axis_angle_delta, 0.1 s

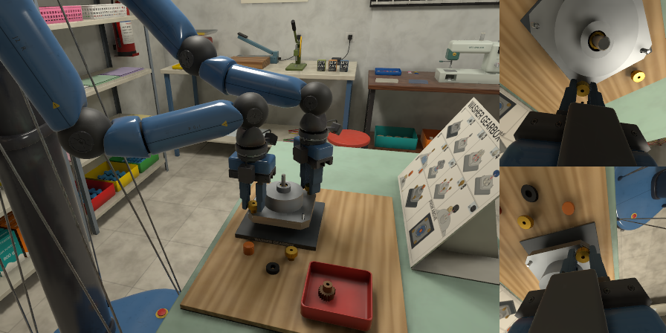R 483 -71 931, 0 0 -100, -97 23 0, 26. L 617 25 931, 0 0 -100, -59 80 0, 24. Base. Camera 577 -752 1367, -13 89 -44, 99 13 -3

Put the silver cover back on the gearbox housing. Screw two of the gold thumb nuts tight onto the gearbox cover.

right position: 0.0 0.0 0.0; rotation: 0.00 0.00 -1.00 22.7; gripper: 0.0
left position: 0.1 0.1 0.1; rotation: 0.00 0.00 -1.00 15.4; gripper: 0.0
base: 0.0 0.0 0.0
